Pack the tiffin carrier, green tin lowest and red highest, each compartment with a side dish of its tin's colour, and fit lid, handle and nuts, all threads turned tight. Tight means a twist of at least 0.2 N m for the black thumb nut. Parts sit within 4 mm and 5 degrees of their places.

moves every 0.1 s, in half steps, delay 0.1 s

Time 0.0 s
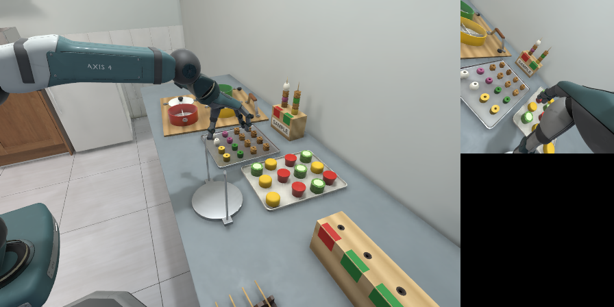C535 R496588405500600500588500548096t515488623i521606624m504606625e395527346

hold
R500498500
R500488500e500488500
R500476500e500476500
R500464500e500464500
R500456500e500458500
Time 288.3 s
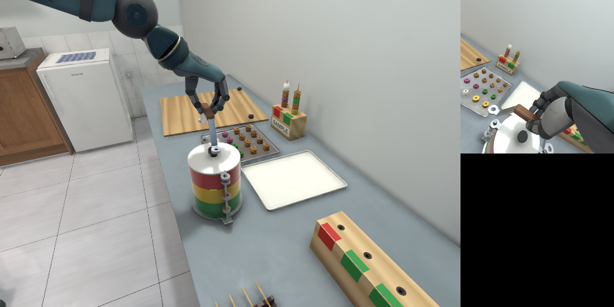C535 R485558379497599512596500527013t515532624i523560625m506560625e383480329

B443499521
B451499517
R499498502 B461499514
B472500510
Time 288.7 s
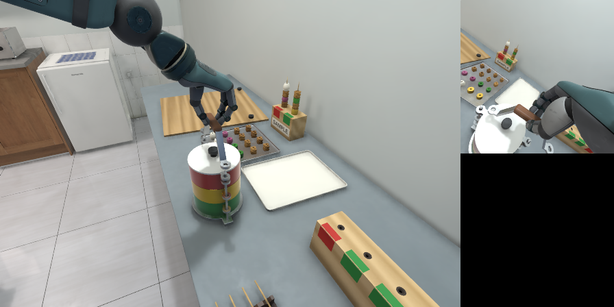C535 R489558366496599512594500533013t515532624i523560625m506560625e391480308

B484500504
hold
hold
hold
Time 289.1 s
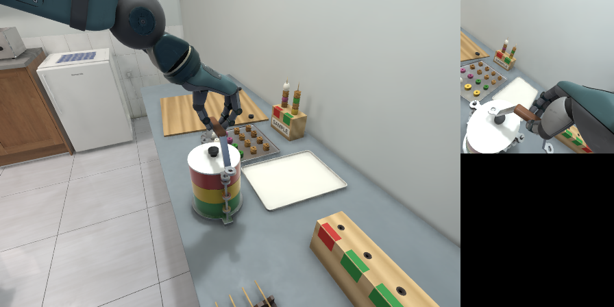C535 R491558362496599512594500534013t515532624i523560625m506560625e394480301

hold
hold
hold
hold
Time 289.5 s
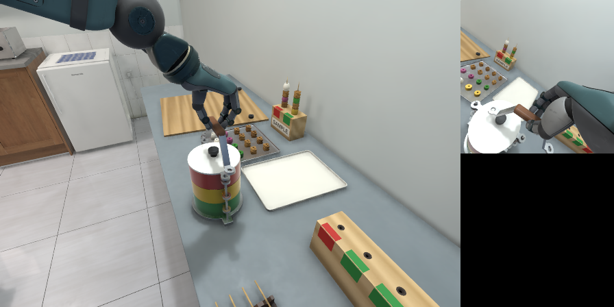C535 R491558363496599512594500534013t515532624i523560625m506560625e393480302

hold
hold
R497504507
R496508518503500499500
R492516531507500498500
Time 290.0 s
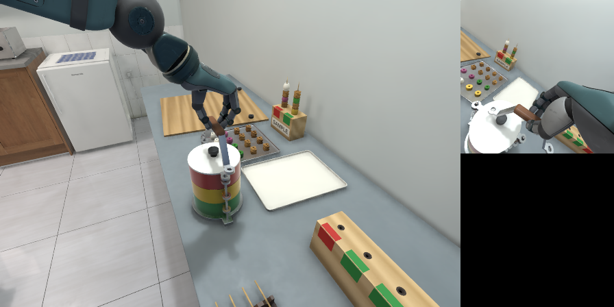C535 R490558363496599512594500534013t515532624i523560625m506560625e394480302

R488520543509500499500
R486520542509500499500
R488518536507500498500t502514496m499493497
R492512527506500500500
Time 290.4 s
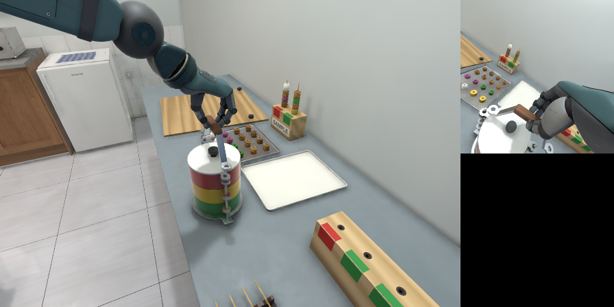C535 R488562371497599517594497534013t515532624i523560625m506560625e394481305

R496506518
hold
hold
hold
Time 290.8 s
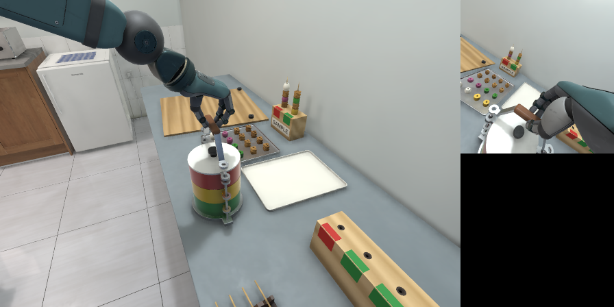C535 R488564375497598519594496534013t515532624i523560625m506560625e395482306

R499506502
R499510504499498497500
R497512501499496497500
R497510501
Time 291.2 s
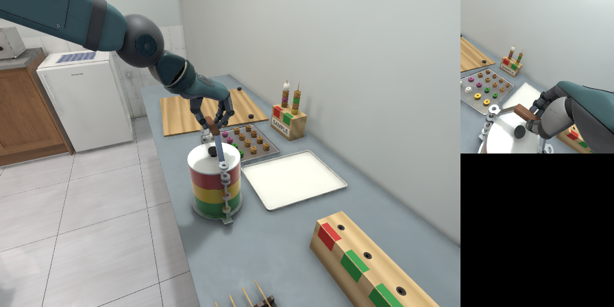C535 R487565375497598519594496535013t515532624i523560625m506560625e395482306

R500506500498498499500
R500502500
hold
hold
R501502498
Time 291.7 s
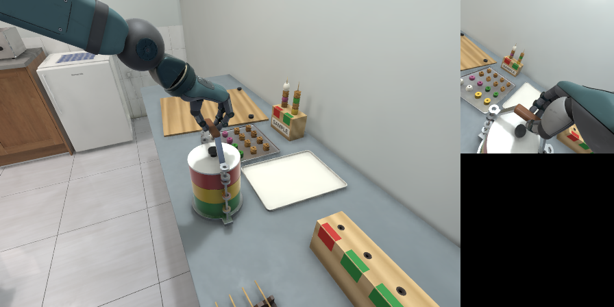C535 R487566375498598518593495536013t516532624i523560625m506560625e396482307

R501508498
R501512498
R500514500
R500514500
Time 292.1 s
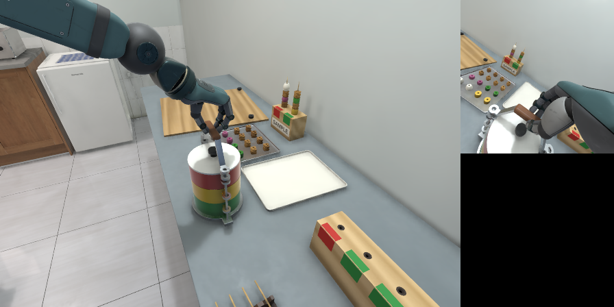C535 R487568375498598518593496536013t516532624i523560625m506560625e396482307

R500512500
hold
hold
hold
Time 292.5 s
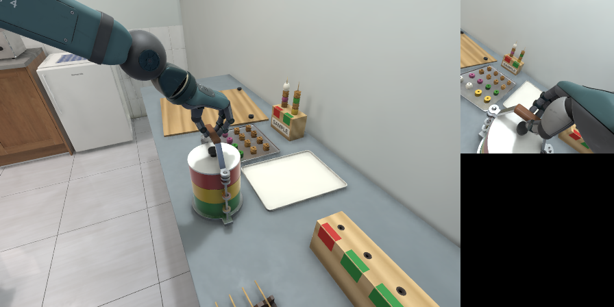C535 R487570375498598518593496536013t516532624i523560625m506560625e397483307

R500502500
R500504500
R500506500
R500506500t500510497i499495499m500495498
Rt500504499i500498499m500498499
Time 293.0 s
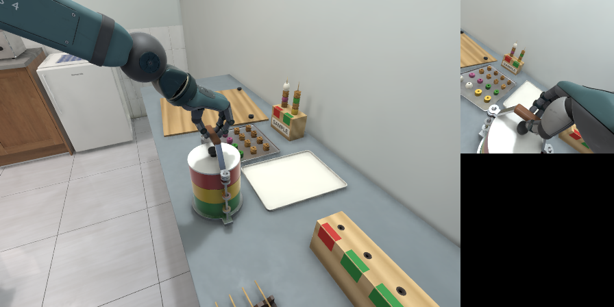C535 R487571375498598518593496536013t515532624i523560625m506560625e397483308

Rt500499500i500501500m500501500
Rt500497500i500503500m500503500
Rt500495500i500505500m500505500
Rt500492500i500509500m500509500
Rt500495500i500507500
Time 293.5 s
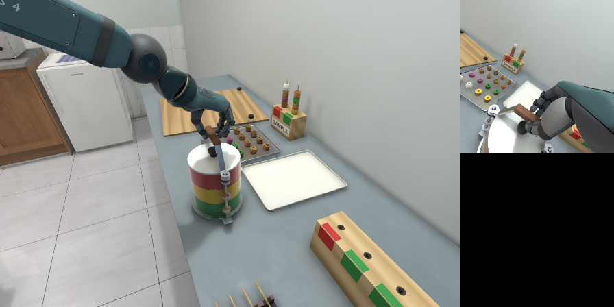C535 R487572375498598518593496536019t515528624i523563625m506563625e397483308

hold
Rm501501500
hold
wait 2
R497486501
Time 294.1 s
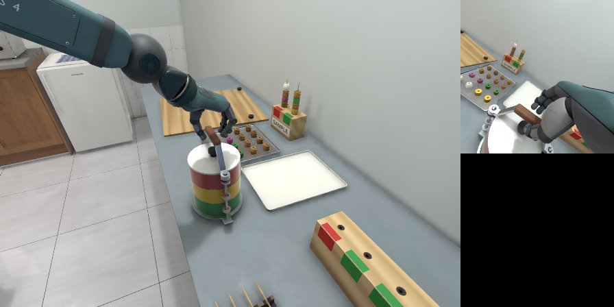C535 R487572375498598518593495536031t515523624i523570625m507570625e397483308

R491470501498498499500t500499500i500501500m500501500
R472458507496492499500
R448456513497486497500
R423472518496480494500
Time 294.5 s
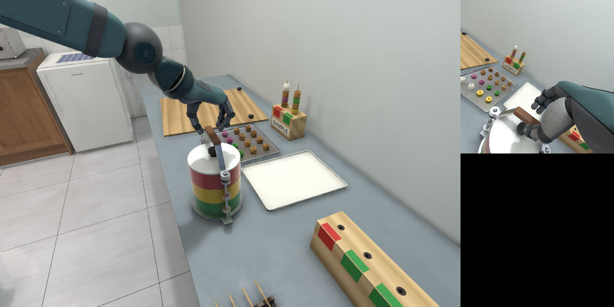C535 R485567376498598517592495538032t515523624i523571625m507571625e394481306

R404490523495476492500
R395498524495472492500
R394500526495472492500
R394500526494472493500
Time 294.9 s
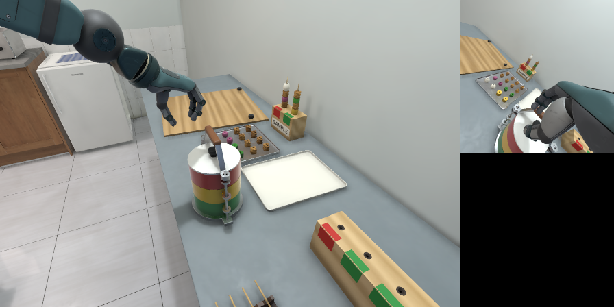C535 R467563380501599514584492553033t515523624i523571625m507571625e383476302

R394500526494470493500
R396500527497470492500
R400500527497470492500
R412500523498474495500
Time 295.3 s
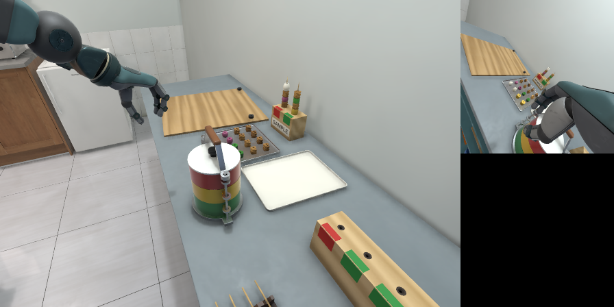C535 R446563384504599511570489570033t515523624i523571625m507571625e374473297

R431500519498480495500
R451500516499486497500
R468500511498490499500
R483500506500496500500
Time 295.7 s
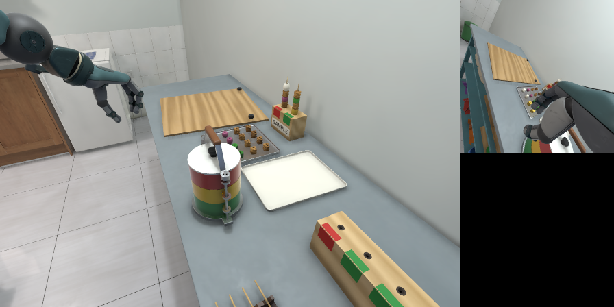C535 R432563388507599510558488580033t515523624i523571625m507571625e369472294

hold
hold
hold
hold
B503500499
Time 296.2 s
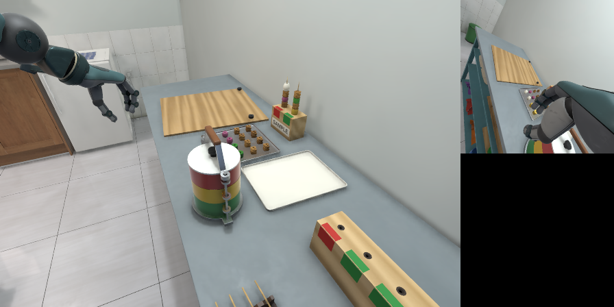C535 R430563388507599510557488581033t515523624i523571625m507571625e368472294

B507500498
B512500496
B518500495
B523500493
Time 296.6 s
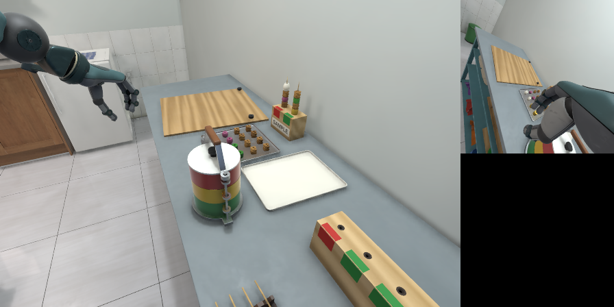C535 R429563390507599510557488581033t515523624i523571625m507571625e367472296

B528500492
B533500490
B538500489
B542499488
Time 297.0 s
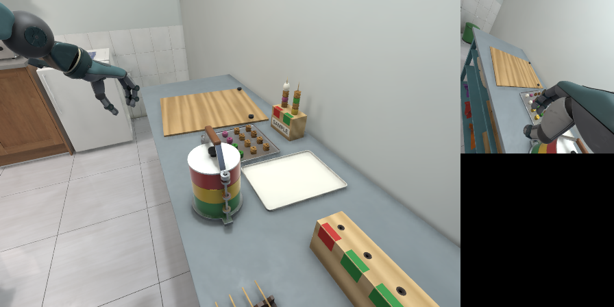C535 R427563399507599510559488580033t515523624i523571625m507571625e363472306

B546499487
B551499487
B555499486
B558499484
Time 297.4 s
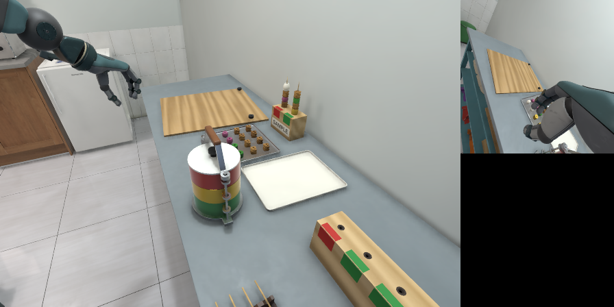C535 R423563414508599510562488578033t515523624i523571625m507571625e356472323

B562499484
B565499483
B567499482
B570499481
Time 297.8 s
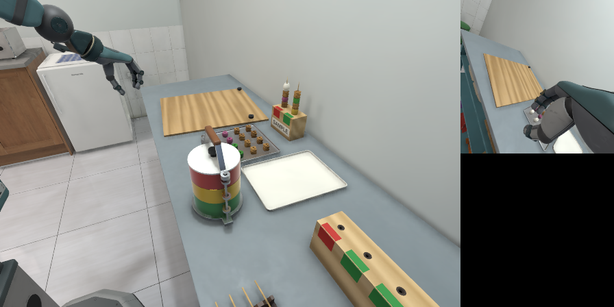C535 R419563434508599509565488575033t515523624i523571625m507571625e348472347

B573499481
R502500501 B574499479
B576498479
B577498478
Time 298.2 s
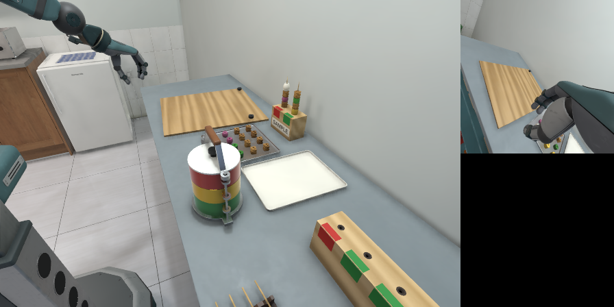C535 R416563458509599509570488571033t515523624i523571625m507571625e340472375

B578498479
B578498480
B578499480
R501500498 B578499480
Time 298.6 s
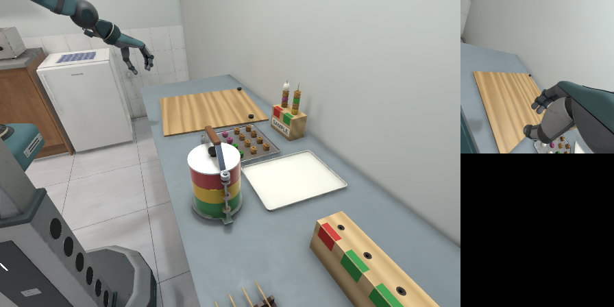C535 R414563484509599508574488566033t515523624i523571625m507571625e333472406

B577498479
B576498478
B574498481
B572499482
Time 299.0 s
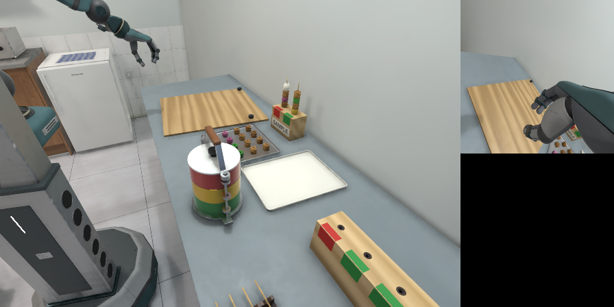C535 R414563510510599508578488561033t515523624i523571625m507571625e328472437

R500500500 B571499482
B569499481
B566499481
B563499483
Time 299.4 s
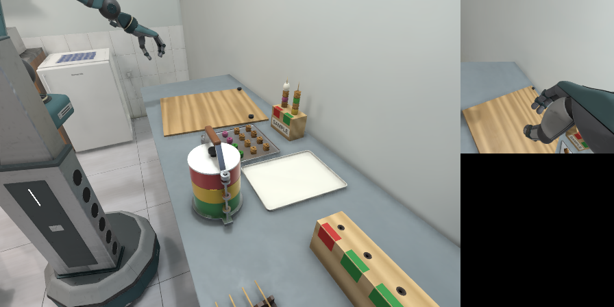C535 R415563535510599507581488557033t515523624i523571625m507571625e325472467

B560499484
B556499484
B552499486
B548499487
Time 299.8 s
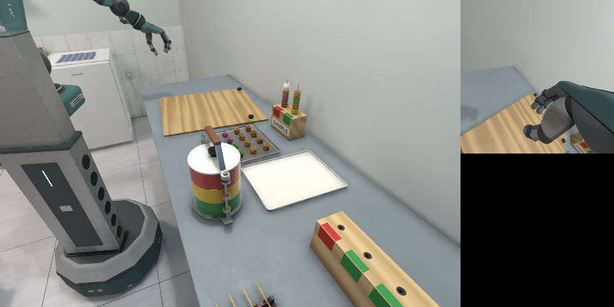C535 R417563555510599507584488553033t515523624i523571625m507571625e324472491

B544499489
B540499490
B535499492
B530499493
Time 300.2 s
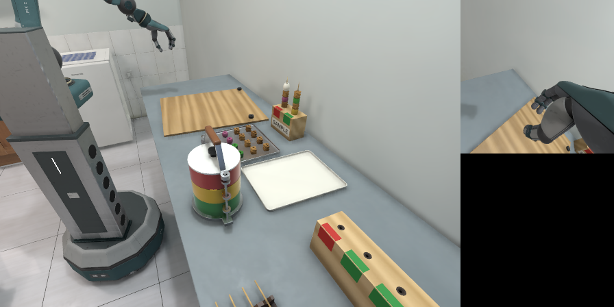C535 R419563570511599506586488550033t515523624i523571625m507571625e324472510

B524500495
B519500496
B514500496
B510500496
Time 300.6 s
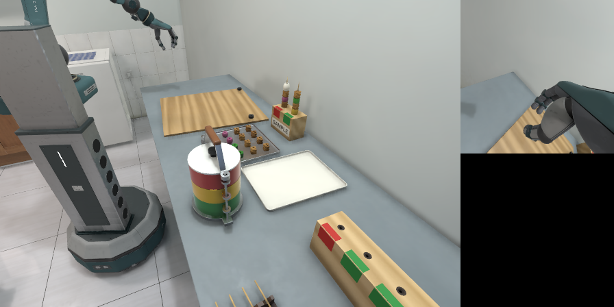C535 R420563579511599506587488548033t515523624i523571625m507571625e324472520

B504500497
B501500494
B499500487
B500500478
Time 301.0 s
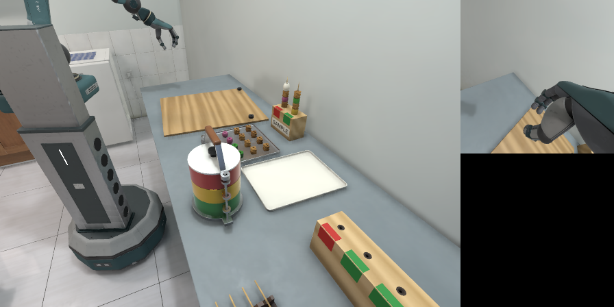C535 R421563581511599506587488548033t515523624i523571625m507571625e324472523

R500500500 B500500470
B500500462
B500500454
R501500498 B500500446
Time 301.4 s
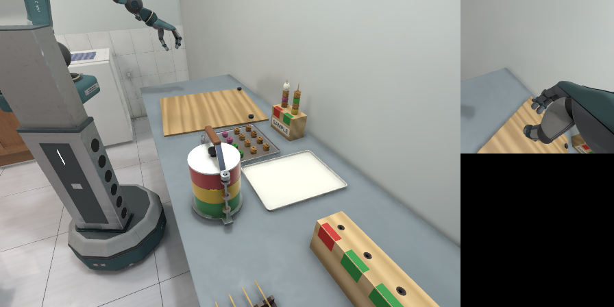C535 R427563572511599505590488541033t515523624i523571625m507571625e325472522

B500500440
B500500434
B500500429
B500500424
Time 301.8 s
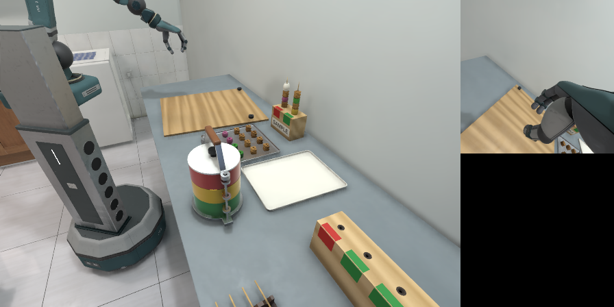C535 R437563551512599503596488525033t515523624i523571625m507571625e328472520

B500500420
R501500498 B500500417
B500500415
B500500414
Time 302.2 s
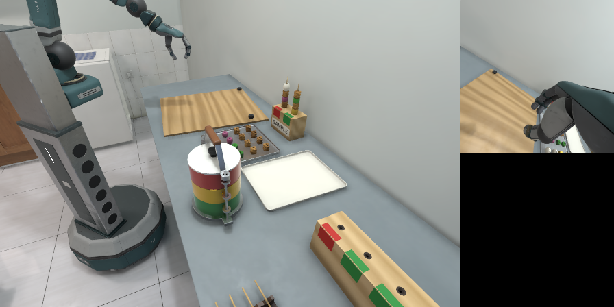C535 R445563522512599500599488502033t515523624i523571625m507571625e332472516

R500500500500500500500 B500500414
B500500414
B500500417
B499500420
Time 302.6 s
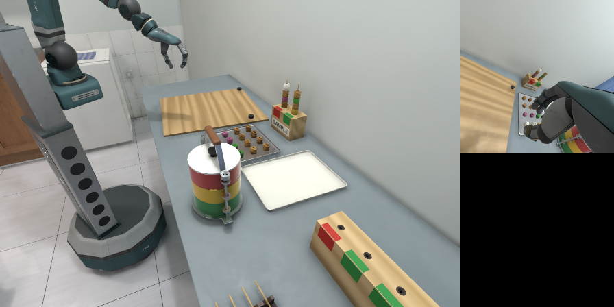C535 R446563489512599497597488478033t515523624i523571625m507571625e335472511

B499499423
B500499427
B500499432
B500499439
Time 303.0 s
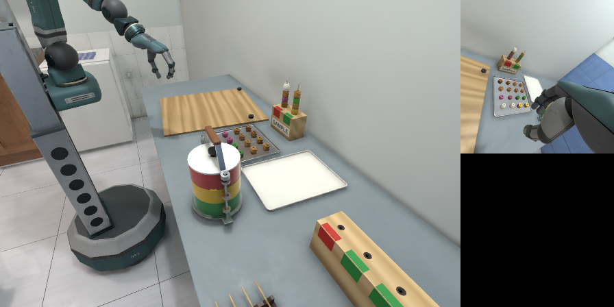C535 R439563459511599495589488456033t515523624i523571625m507571625e336472505

B500499446
B500499453
B500499461
R500500500 B500499470
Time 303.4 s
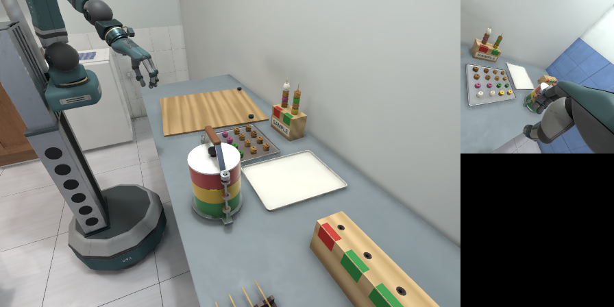C535 R431563439510599493581488443033t515523624i523571625m507571625e337472502

B500499479
R501500503 B499499487
hold
hold
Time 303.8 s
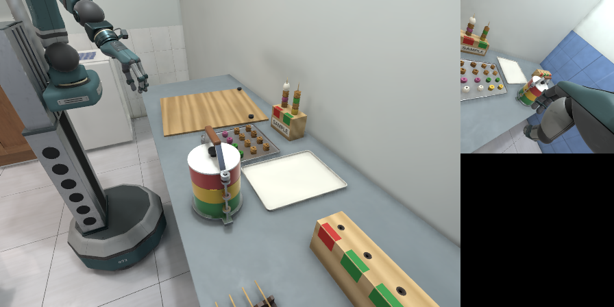C535 R426563432510599492577488437033t515523624i523571625m507571625e337472500

hold
hold
R508504514500496500500 B500500500
R516510532500492500500
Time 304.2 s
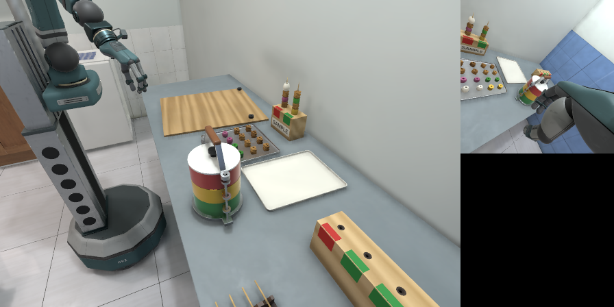C535 R426563432510599492577488437033t515523624i523571625m507571625e336472500

R529520558500486500500
R541528578500480500500
R549532591500476500500
R551534596502476501500
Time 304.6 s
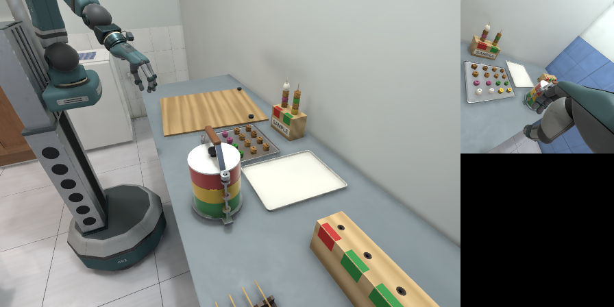C535 R431567442510599493582488445033t515523624i523571625m507571625e338473501

R553532599502476501500
R553532599500474500500
R554534601500474500500
R554534601503476499500
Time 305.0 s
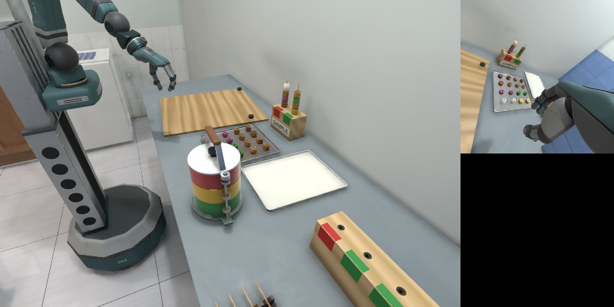C535 R442573461511599495591488460033t515523624i523571625m507571625e343473501

R554534601503476499500
R552532601500476500500
R552532601500476500500
R553532603503478499500
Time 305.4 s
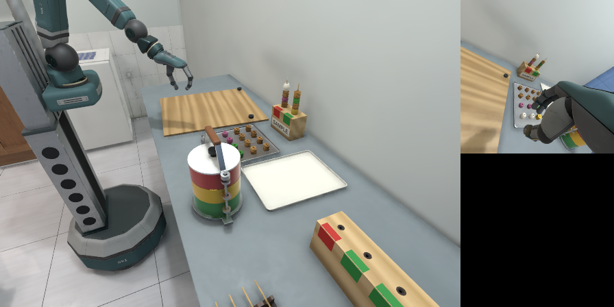C535 R452580481511599497597489477033t515523624i523571625m507571625e352475502

R554532601503478499500
R552534601500478500500
R552534601500478500500
R551532603503480499500
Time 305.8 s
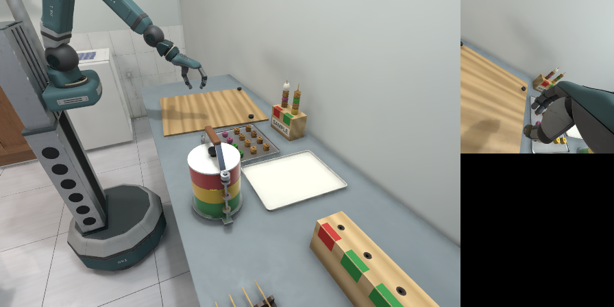C535 R463587500511599499599489493033t515523624i523571625m507571625e363479505

R550532600503482499500
R550532600501482498500
R551532598500482500500
R550534600500482500500
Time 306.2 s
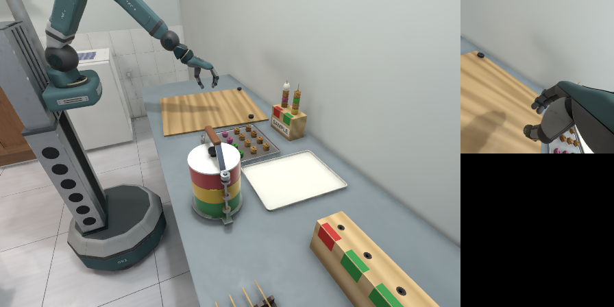C535 R474594520511599501599489506033t515523624i523571625m507571625e374486511

R551534598500484500500
R549532597501486498500
R549532597503486499500
R551532598501486498500
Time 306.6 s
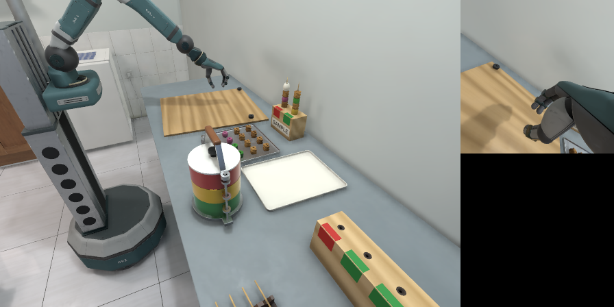C535 R483600538510599501598490517033t515523624i523571625m507571625e385495518

R551532598500486500500
R549532597500488500500
R549532597501488498500
R549532596501488498500
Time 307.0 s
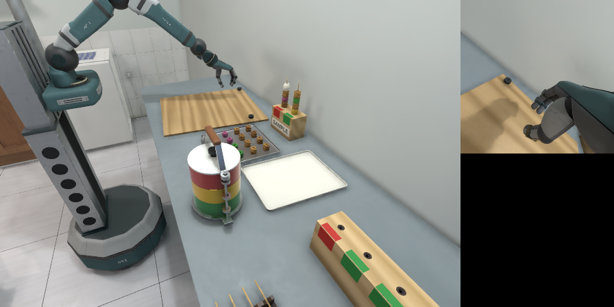C535 R495608560510600503596490528033t515523624i523571625m507571625e394507527

R549532596501490498500
R548532593501490498500
R544528583501492498500
R537522567500494500500
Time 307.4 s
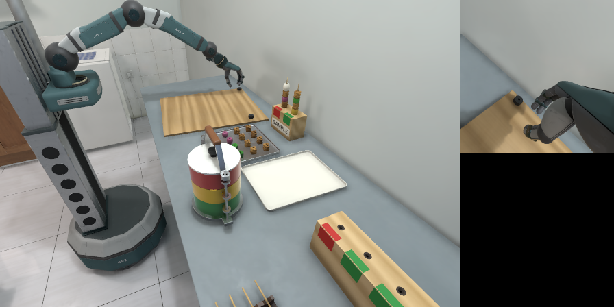C535 R505615580510599504593490536033t515523624i523571625m507571625e401525536

R525516546500496500500
R515510527501498498500
R506504513
hold
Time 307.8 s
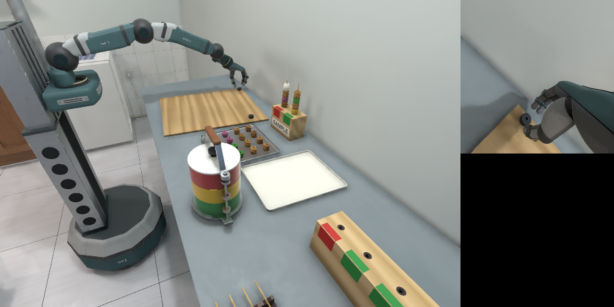C535 R511619590509600504592490539033t515523624i523571625m507571625e404540541

hold
hold
R500506500
R500514500
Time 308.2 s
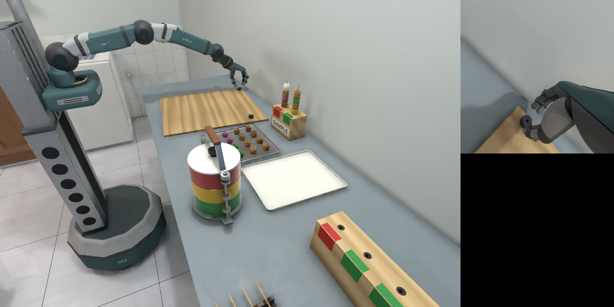C535 R511619591510599504591490539033t515523624i523571625m507571625e404541541

R501522498
R501522498
R500520500
R500516500
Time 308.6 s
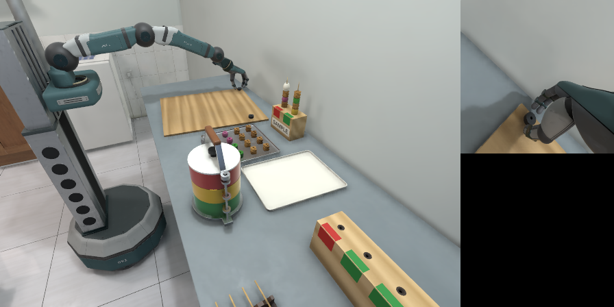C535 R511623591510599504591490539033t515523624i523571625m507571625e405543541

hold
hold
R500500500t500504500i500495500m500496500
hold
Ri500495500m500496500
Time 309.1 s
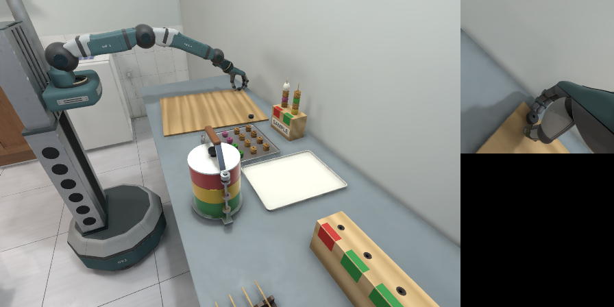C535 R511624591510599504591490539032t515523624i523570625m507570625e405545541

Rt500503500i500495500m500496500
Ri500495500m500496500
Rt500503500i500495500m500496500
Rt500498500i501500500m500496500
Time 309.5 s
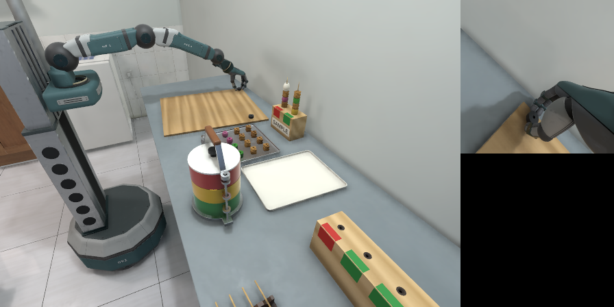C535 R511624591510599504591490539022t515527624i524564626m507565625e405545541

Rm500496500
Rm500495500
Rt500501500i499498500m499500500
Rt500506499i499496499m500500499
